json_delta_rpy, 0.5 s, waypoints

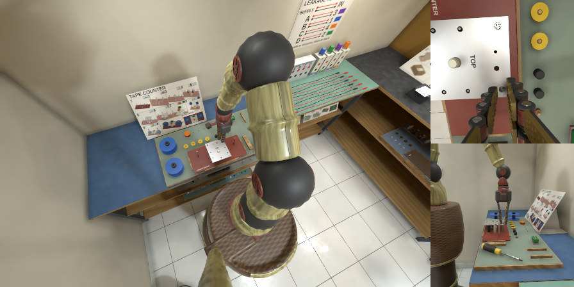R 454 -111 900, 0 0 -100, 99 -12 0, 14. Camera 35 159 1728, 43 -23 -87, -47 -88 0

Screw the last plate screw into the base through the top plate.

{"arm": {"position": {"x": 2.9, "y": 2.5, "z": 0.1}, "rotation": {"roll": 0.0, "pitch": 0.1, "yaw": 68.2}}}
